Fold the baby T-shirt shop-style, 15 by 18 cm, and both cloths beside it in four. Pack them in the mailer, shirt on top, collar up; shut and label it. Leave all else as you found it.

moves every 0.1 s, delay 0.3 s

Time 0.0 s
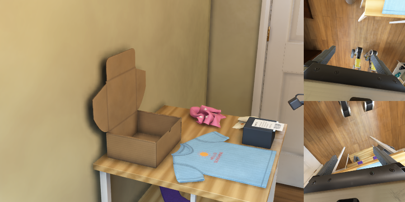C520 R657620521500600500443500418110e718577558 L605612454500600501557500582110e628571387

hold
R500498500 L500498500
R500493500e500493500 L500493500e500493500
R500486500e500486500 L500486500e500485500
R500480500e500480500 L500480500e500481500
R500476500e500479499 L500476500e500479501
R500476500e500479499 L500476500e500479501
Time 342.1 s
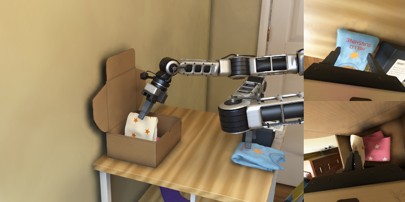C520 R488630565452585478538543582004e582590600 L587648551500600500541500591081e556595487

R506511513502500499500
R506511513502500499500
R506511512502500499500
R506511512503500499500
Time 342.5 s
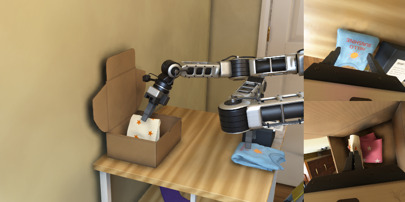C520 R490634570453586480538540583004e584593605 L587648551500600500541500591081e556595487

R505511512503500499500
R505512512502500498500
R505512512502500498500
R505512511503500499500
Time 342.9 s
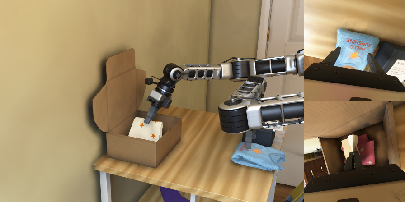C520 R493639576454587483539536585004e586596609 L587648551500600500541500591081e556595487

R504509509
R503506507501500499500
R502504504501500499500
hold
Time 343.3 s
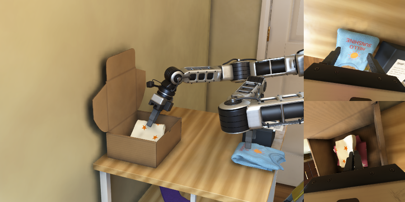C520 R495644581456589487539532586004e587598612 L587648551500600500541500591081e556595487

hold
hold
hold
R501503501 L501505502
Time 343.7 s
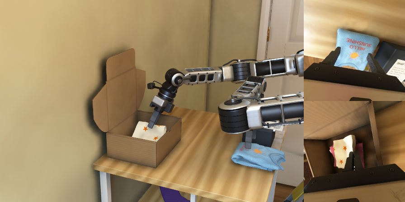C520 R496646583457589488539531587004e588599613 L587648551500600500541500591081e556595487

R501506503500500500508 L502510503
R501505503 L501512502
R501501501500500500510 L500511501
R500499500 L500511500
R500497501500500500504 L501511500
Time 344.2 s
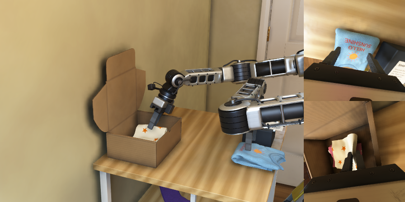C520 R496648584457590488540531587012e588599613 L587651552500600499541500591081e556596487

R500494501 L500511500
R501491502 L500509500
R503486503 L500508500500501500497
R504481504 L500507500
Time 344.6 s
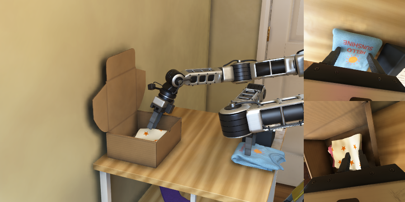C520 R497647584457589488539531587026e588599614 L587655552500600499541500591081e557599487

R504481503 L500506500
R504482503 L500505500
R506480505 L500504500
R509476507500500501500 L500504500
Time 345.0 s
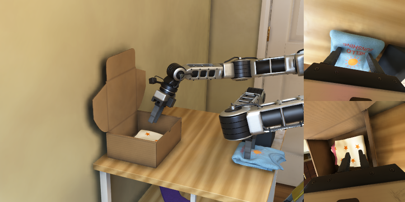C520 R498640585457589488539531587026e589597616 L587659552500600499542500591078e557601487

R513475511499500502500e510497519 L500504500500499500503
R515477514499500502500 L500503500500499500503
R516480517499501502500 L500503500500500500503
R517481518499501502500 L500503499500500500503
